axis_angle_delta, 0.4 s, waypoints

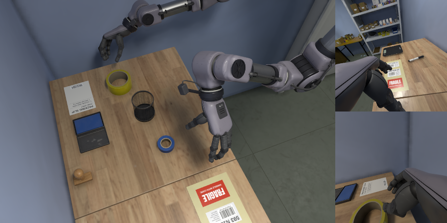R 662 -236 98, 37 57 -74, 86 -51 4, 33, tips 15 22 125, 23 71 126, 5 71 125, -13 71 122, -33 72 109. L 509 283 210, 35 4 -94, 26 -96 6, 96, tips 15 12 123, 26 -105 124, 5 -106 125, -16 -106 122, -40 -102 103. Camera 719 578 925, -18 -50 -85, -94 35 -1

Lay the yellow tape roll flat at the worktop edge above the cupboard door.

right position: 0.0 0.0 -0.9; rotation: 0.67 0.37 0.64 0.3; gripper: 3.3; thumb: 0.0 0.0 0.0; index: 0.0 0.0 0.0; middle: 0.0 0.1 0.0; ring: 0.0 0.0 0.0; little: 0.0 0.0 0.0
left position: -0.1 0.0 -0.9
